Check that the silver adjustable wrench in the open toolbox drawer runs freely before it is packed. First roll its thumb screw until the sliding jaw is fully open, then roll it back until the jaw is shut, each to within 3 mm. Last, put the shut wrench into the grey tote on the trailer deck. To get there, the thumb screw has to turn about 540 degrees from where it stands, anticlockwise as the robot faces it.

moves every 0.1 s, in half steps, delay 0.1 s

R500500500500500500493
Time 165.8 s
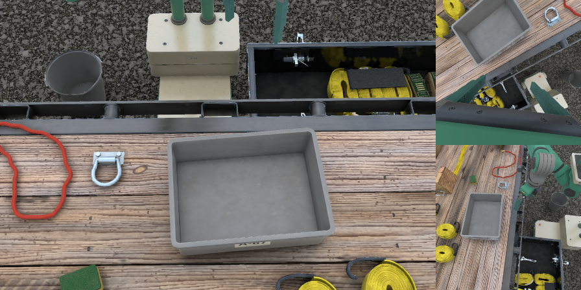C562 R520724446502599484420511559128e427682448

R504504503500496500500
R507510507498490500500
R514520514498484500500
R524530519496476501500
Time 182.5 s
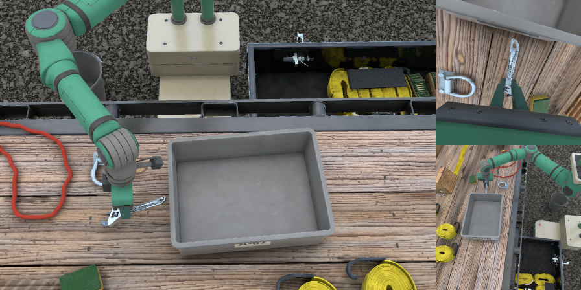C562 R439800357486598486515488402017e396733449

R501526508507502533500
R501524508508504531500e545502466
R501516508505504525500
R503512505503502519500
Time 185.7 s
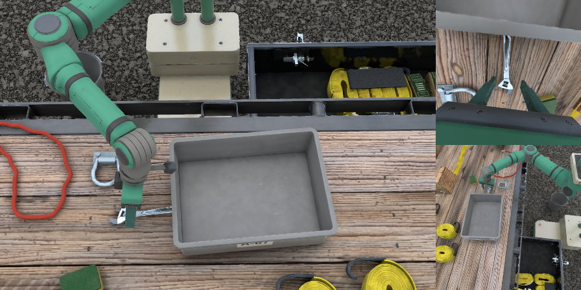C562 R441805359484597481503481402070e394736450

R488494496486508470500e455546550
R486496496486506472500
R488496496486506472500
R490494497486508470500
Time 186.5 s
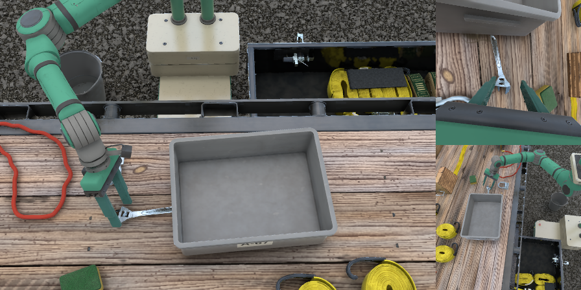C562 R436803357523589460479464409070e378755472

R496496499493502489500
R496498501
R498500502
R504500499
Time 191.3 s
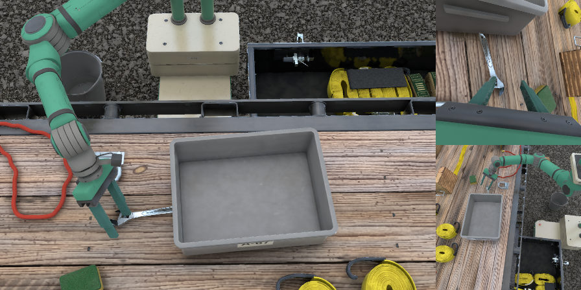C562 R435806350529585456475462411069e379760471

R496494501
R490498503
R491506505
R500512500
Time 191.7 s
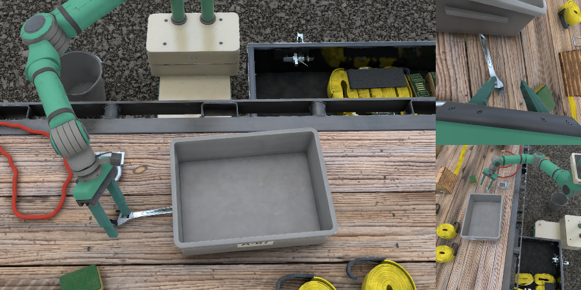C562 R434805351529585456475462411070e379759472

R508510497
R515504496
R512496498
R504492501
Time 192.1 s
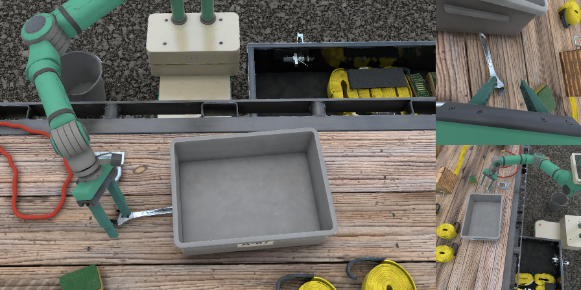C562 R435806350529585456475462411070e379760471

R496494501
R490498503
R494506503
R500512502
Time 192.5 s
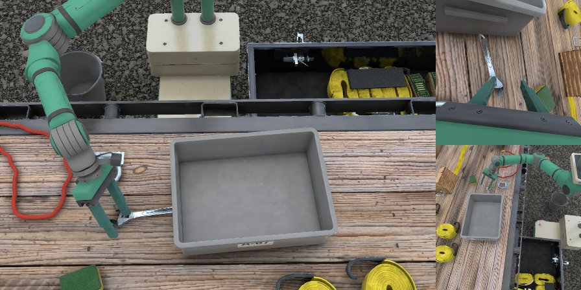C562 R435805350530585456475462411070e379759471

R504510499
R508502497
R506498497
R502494498
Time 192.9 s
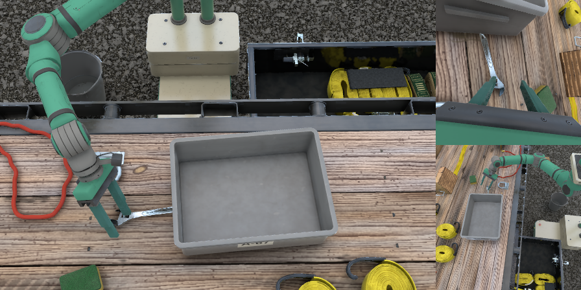C562 R435806351529585456475462411070e379760471

R496494501
R492498503
R494506501
R500512500
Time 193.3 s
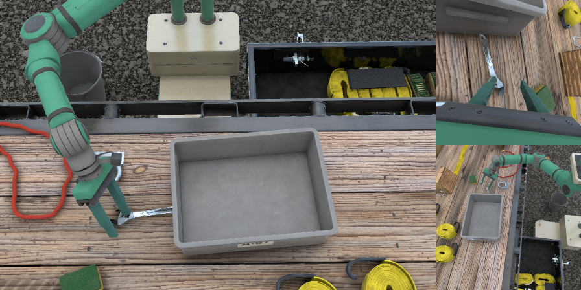C562 R435805351530585456475462411070e379759471

R508508499
R512502498
R512496498
R506492503
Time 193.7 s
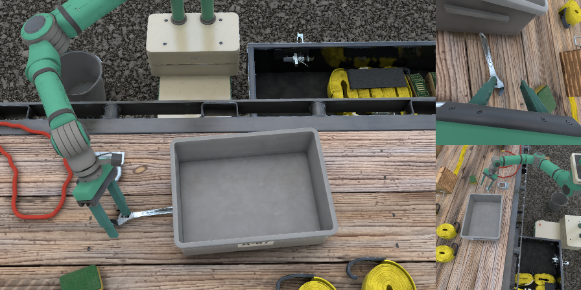C562 R435806350529585456475462411069e379760471

R503488521e492506515
R498486540
R500492530
R503498508
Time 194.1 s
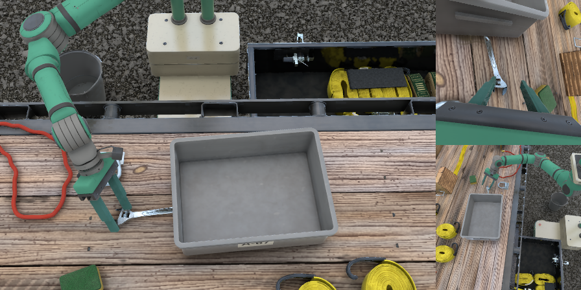C562 R435803355529585455475462411070e377760475

R504500499
hold
R501500496
R501504476
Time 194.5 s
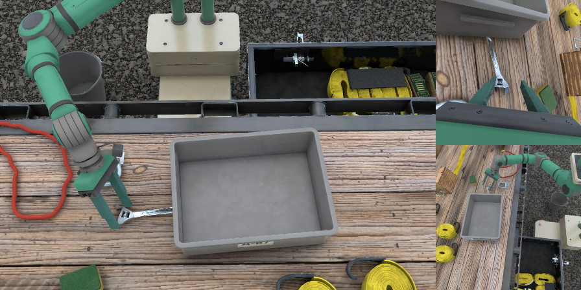C562 R436803356530585456475462411070e376760475

R496510455
R497514465
R495514489
R492512503
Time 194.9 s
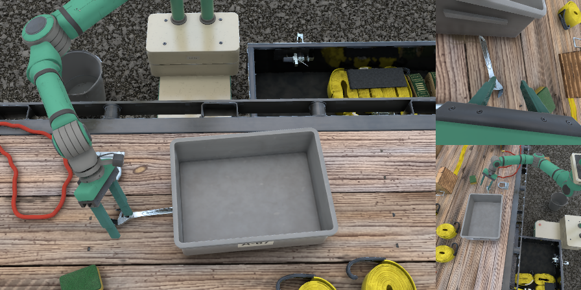C562 R436805350530585456475462411070e380760470

R485514504
R490504503
R502490500
R510488497
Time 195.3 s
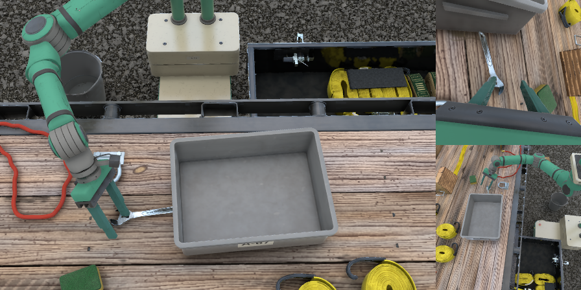C562 R434806350530585456475463411070e379761471

R513496496
R506508497
R500514500
R494512503
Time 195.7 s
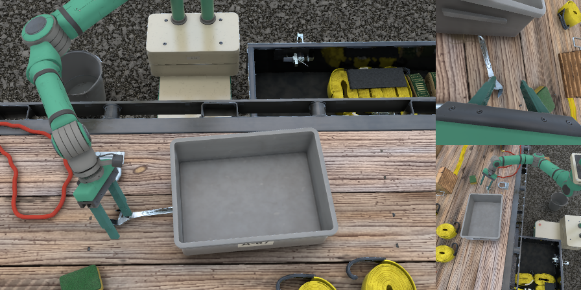C562 R436805350530585456475462411070e380760470

R487514504
R492504503
R500492500
R508490499
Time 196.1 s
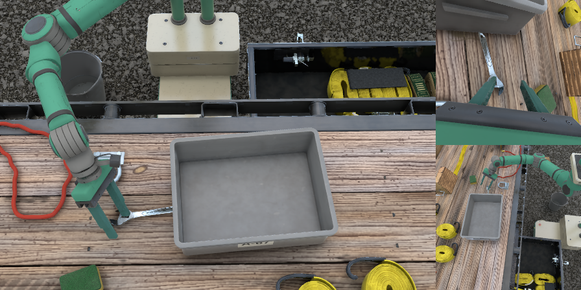C562 R434806350530585456475462411070e379760471

R510496497
R506506497
R500512498
R494512503
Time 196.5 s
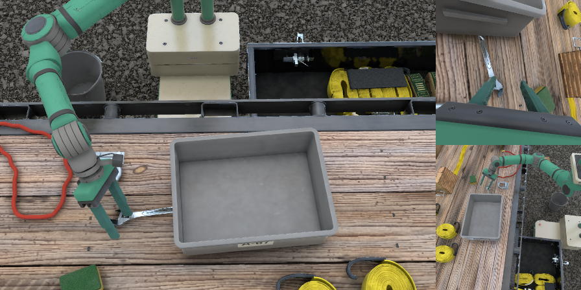C562 R436805350530585456475462411070e380760470

R487512504
R490504503
R500492500
R506490497
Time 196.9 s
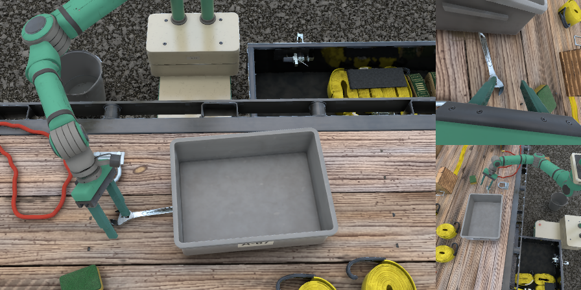C562 R434806350530585456475462411070e379760471

R510496497
R508506499
R502512500
R492512501
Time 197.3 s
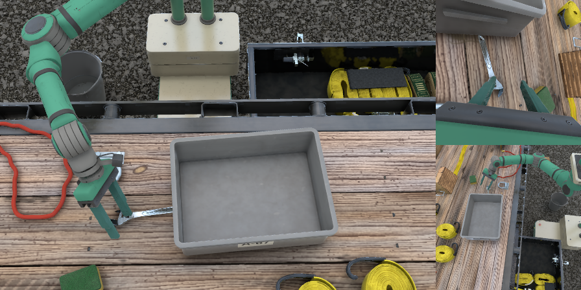C562 R436805350530585456475462411070e379760470

R488512502
R490504501
R494496501
R506494497
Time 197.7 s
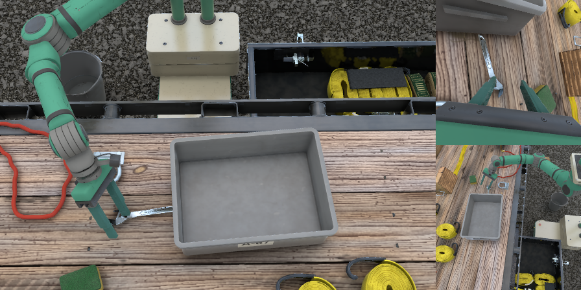C562 R434805350530585456474463411070e379760471

R510496497
R511506495
R502512498
R494514501
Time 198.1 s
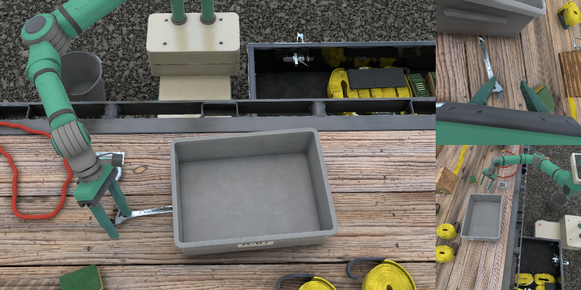C562 R436805350530585456475462411070e379760470

R487514504
R487506504
R496498501
R506496497
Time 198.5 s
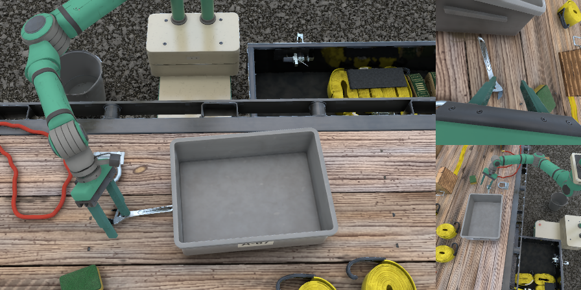C562 R434805350530585456475463411070e379760471

R510498497
R506506499
R500514500
R494514501
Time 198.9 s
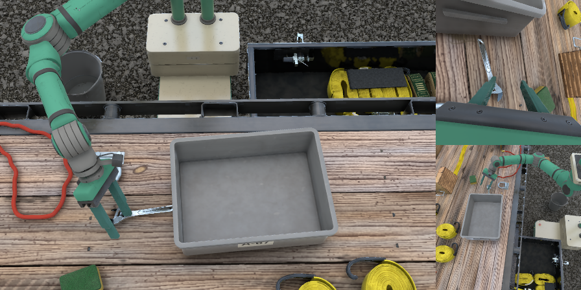C562 R436805350530585456475462411070e379759470

R488514502
R488506502
R498498500
R502496498
